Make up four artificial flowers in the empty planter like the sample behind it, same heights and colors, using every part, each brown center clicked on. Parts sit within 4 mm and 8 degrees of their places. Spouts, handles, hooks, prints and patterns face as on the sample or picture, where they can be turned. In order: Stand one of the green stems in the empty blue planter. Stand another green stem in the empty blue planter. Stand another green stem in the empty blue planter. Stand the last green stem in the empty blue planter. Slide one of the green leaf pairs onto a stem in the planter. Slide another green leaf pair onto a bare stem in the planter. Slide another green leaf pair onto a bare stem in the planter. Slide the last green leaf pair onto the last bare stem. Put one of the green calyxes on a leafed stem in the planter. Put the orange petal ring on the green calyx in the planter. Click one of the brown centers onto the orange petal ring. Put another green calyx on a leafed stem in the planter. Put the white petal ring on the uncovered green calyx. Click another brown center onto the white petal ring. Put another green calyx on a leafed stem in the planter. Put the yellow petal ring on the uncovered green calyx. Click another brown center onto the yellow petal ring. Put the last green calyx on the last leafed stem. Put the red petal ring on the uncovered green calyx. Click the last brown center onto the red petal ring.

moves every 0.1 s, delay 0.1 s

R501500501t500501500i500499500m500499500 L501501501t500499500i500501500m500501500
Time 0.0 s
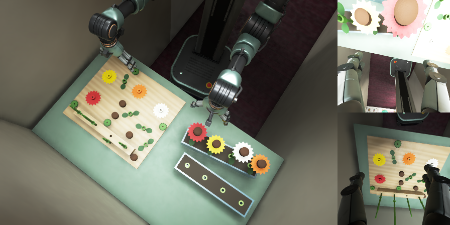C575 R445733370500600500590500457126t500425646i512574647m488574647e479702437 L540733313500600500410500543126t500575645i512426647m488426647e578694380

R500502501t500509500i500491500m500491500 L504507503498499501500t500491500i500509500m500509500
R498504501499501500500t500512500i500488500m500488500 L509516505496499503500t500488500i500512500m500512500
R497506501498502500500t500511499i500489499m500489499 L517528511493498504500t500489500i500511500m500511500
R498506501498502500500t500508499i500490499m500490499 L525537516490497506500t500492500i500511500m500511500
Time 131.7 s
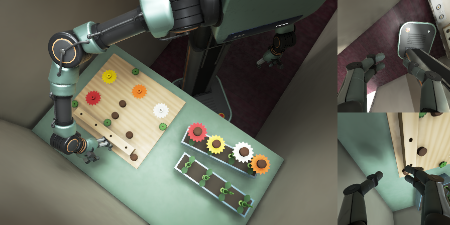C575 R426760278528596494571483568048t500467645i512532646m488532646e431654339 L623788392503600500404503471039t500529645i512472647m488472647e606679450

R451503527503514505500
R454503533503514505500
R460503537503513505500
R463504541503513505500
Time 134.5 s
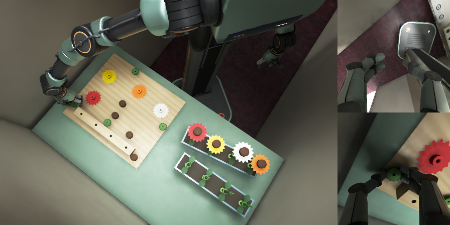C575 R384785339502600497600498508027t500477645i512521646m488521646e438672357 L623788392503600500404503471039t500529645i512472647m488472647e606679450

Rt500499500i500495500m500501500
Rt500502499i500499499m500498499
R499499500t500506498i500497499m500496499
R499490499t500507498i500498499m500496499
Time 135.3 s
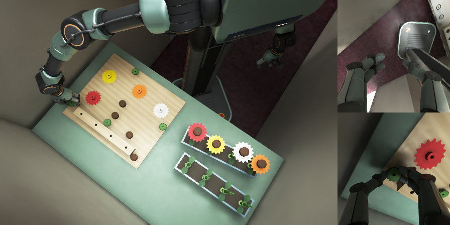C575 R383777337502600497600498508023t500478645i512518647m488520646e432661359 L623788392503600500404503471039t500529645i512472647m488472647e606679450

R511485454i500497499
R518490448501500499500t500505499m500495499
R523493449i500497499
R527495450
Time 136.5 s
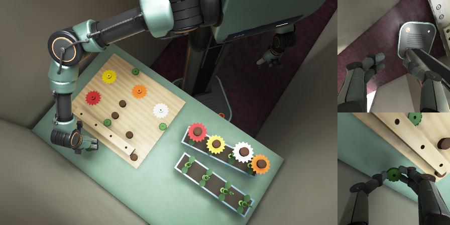C575 R414764282503600498600497508023t500479645i512518646m488520647e431655340 L623788392503600500404503471039t500529645i512472647m488472647e606679450

R544493465
R544492467
R546492468
R547492469
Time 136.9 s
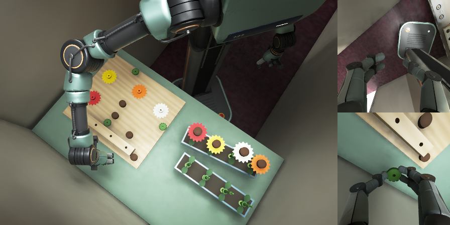C575 R432761267504600499600497507022t500479645i512517646m488520647e436666338 L623788392503600500404503471039t500529645i512472647m488472647e606679450

R547492471
R549491472
R549490474
R549490476
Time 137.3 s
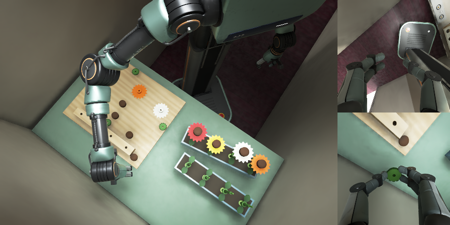C575 R452757255504600499600496508022t500479645i512517646m488520647e446679332 L623788392503600500404503471039t500529645i512472647m488472647e606679450

R550490477
R550490478
R550490479500500501500
R552490480
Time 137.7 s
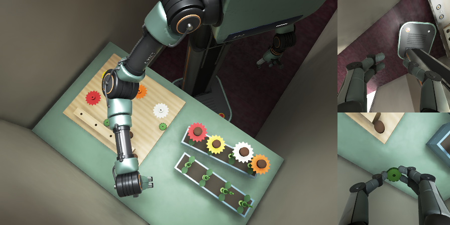C575 R473753245504600499600497508022t500479645i512517646m488520647e461690324 L624788392503600500404503471039t500529645i512472647m488472647e606679450

R553489481
R552489482
R551489483
R553489484
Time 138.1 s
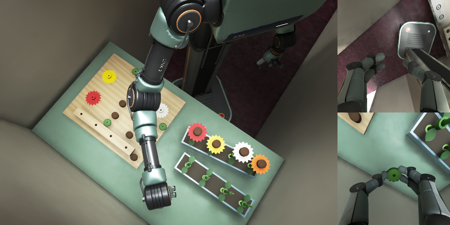C575 R495748237503600499600497507022t500479645i512517646m488520647e480696315 L624788392503600501404503471039t500529645i512472647m488472647e606679450

R554489485
R552489486499500500500
R553489487
R553489488
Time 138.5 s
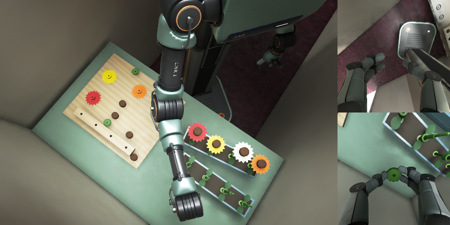C575 R517743230503600499600497507022t500479645i512517646m488520647e500697308 L624788392503600501404503471039t500529645i512472647m488472647e606679450

R554489489
R553489489499500500500
R554489490
R553489491
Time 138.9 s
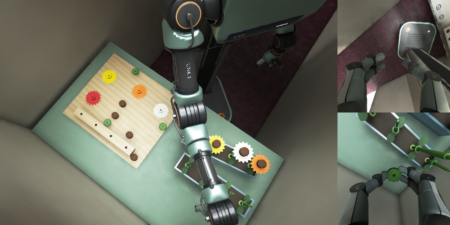C575 R540738225503600498600498507022t500479645i512517646m488520647e518692302 L624788392503600501404503471039t500529645i512472647m488472647e606679450

R553489492499500500500
R551490492
R546493494
R534495496
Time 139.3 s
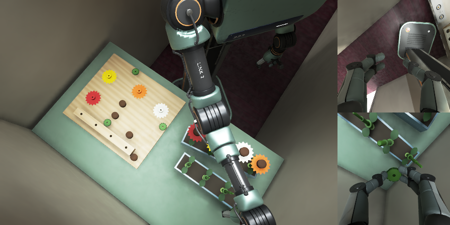C575 R562733221502600497600498508022t500479645i512517646m488520647e533682297 L624788392503600501404503471039t500529645i512472647m488472647e606679450

R520497498
R508499499
hold
hold
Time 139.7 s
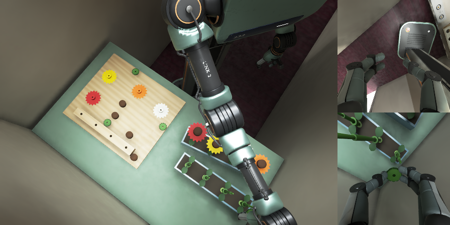C575 R572731220502600497600498508022t500479645i512517646m488520647e539675294 L624788392503600501404503471039t500529645i512472647m488472647e606679450

hold
hold
hold
R498501501
hold
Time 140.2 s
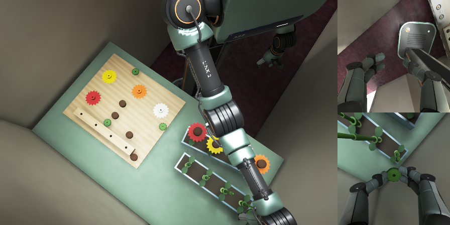C575 R572732220502600497600498508022t500479645i512517646m488520647e538675294 L624788392503600501404503471039t500529645i512472647m488472647e606679450

R499501501
hold
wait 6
R508503511
R515505519
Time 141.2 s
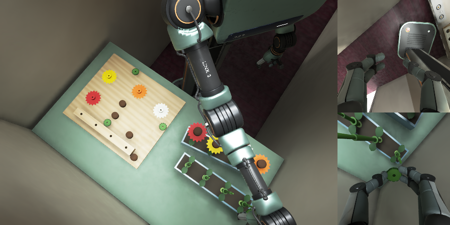C575 R572732220502600497600498508022t500479645i512517646m488520647e538676294 L624788392503600501404503471039t500529645i512472647m488472647e606679450

R512507516
R505508507
R500509501
R499510499
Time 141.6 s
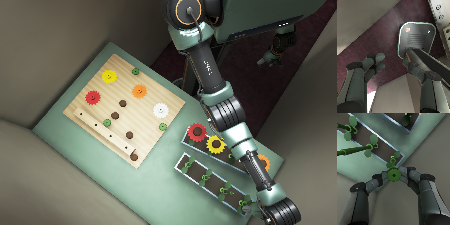C575 R576735226502600497600498508022t500479645i512517646m488520647e541679299 L624788392503600500404503471039t500529645i512472647m488472647e606679450

R499515499
R499519500
R499516501
R500511501
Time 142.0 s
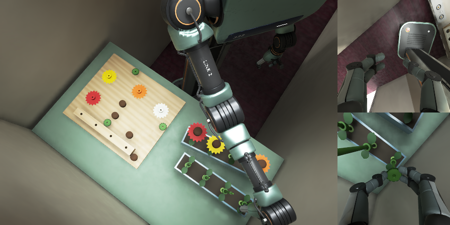C575 R576741225502600497600498508022t500479645i512517646m488520647e540679298 L624788392503600501404503471039t500529645i512472647m488472647e606679450

R500507500
hold
hold
hold
R499501501t500503499i500498499m500497499
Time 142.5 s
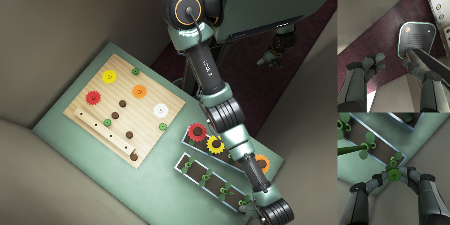C575 R576743225502600497600498508022t500479645i512517646m488520647e540679298 L624788392503600501404503471039t500529645i512472647m488472647e606679450

R499502501t500499500i500499500m500499500
Rt500498500i500502500m500502500
Rt500498500i500503500m500503500
Rt500497500i500505500m500504500
R500499501t500495500i500508500m500506500
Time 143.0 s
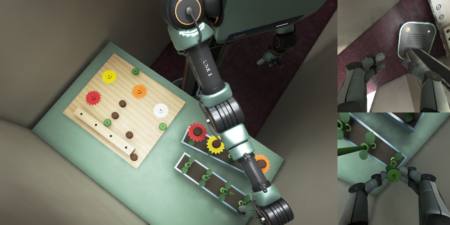C575 R576743225502600497600498508026t500476645i512519646m488521647e540679298 L624788392503600501404503471039t500529645i512472647m488472647e606679450

R500490501t500496500
R499480500i500505500
R494470499
R486466499
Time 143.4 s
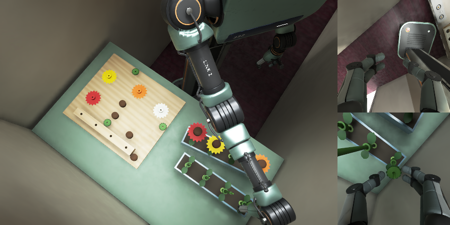C575 R576739225502600497600498508037t500472645i512526646m488527647e540679299 L624788392503600501404503471039t500529645i512472647m488472647e606679450

R472471498
R459481497
R450492499501500501500
R447499502
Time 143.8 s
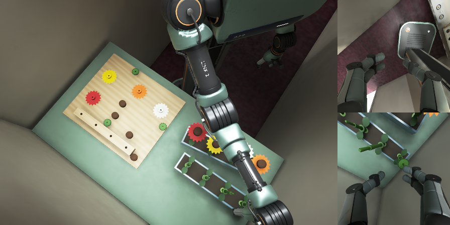C575 R565727224502600497600498508038t500472645i512527646m488527647e535683299 L624788392503600501404503471039t500529645i512472647m488472647e606679450

R446504506
R446506508
R448508512
R449510516
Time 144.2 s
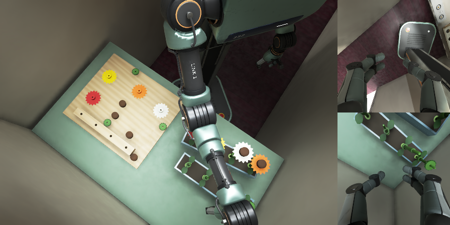C575 R542727226502600497600498508038t500472645i512527646m488527647e520690301 L624788392503600501404503471039t500529645i512472647m488472647e606679450

R452511520
R452511524501500500500
R455511529
R457511533
